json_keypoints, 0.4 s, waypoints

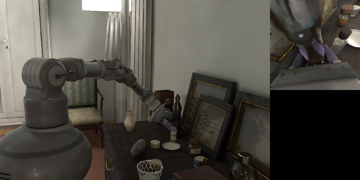R 650 -262 39, -7 -80 -60, -100 9 0, 60. Camera -536 -672 486, 85 48 -19, 49 -87 1
{"arm": {"points": [658.7, -166.1, 111.0, 689.7, -265.2, 38.9, 610.4, -258.1, 39.1]}}

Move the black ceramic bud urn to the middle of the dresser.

{"arm": {"points": [658.5, -165.1, 146.3, 681.7, -263.5, 74.3, 618.4, -257.9, 74.3]}}
